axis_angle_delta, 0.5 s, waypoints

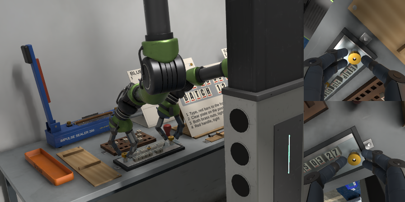R 404 -41 47, -1 -1 -100, -35 -94 1, 27, tips 0 -23 145, 12 21 146, -12 22 146. L 402 183 48, -1 -1 -100, 81 58 -1, 24, tips 0 21 145, 12 -20 146, -12 -20 146. Base. Camera -720 778 605, 80 -53 -28, -57 -82 -9

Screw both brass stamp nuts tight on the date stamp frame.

right position: -0.1 0.1 0.0; rotation: 0.01 0.00 1.00 73.5; gripper: 3.0; thumb: 0.0 -0.2 0.0; index: 0.0 0.2 0.0; middle: 0.0 0.1 0.0
left position: 0.0 0.1 0.0; rotation: 0.01 0.00 1.00 70.7; gripper: 2.8; thumb: 0.0 0.2 0.0; index: 0.0 -0.3 0.0; middle: 0.0 -0.2 0.0
base: 0.0 0.0 0.0
